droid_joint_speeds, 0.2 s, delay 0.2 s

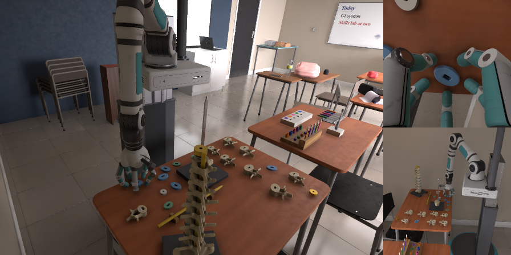R joints 42 50 124 0 6 91, 339 -254 17, 0 0 -100, -69 -73 0, 58, tips 0 -37 147, 35 -12 146, 22 30 146, -22 30 146, -35 -12 146. Torso joints 764. Base. Camera 978 -493 574, -72 54 -44, 58 81 5

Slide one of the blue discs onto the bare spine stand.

[0.00, 0.00, 0.00, 0.00, 0.00, 0.00, 0.68, 0.000, 0.026, 0.000, -0.020, 0.006, 0.000, -0.017, -0.021, -0.001, 0.016, -0.015, 0.000, 0.020, 0.010, 0.000, -0.001, 0.000, 0.000, 0.00]
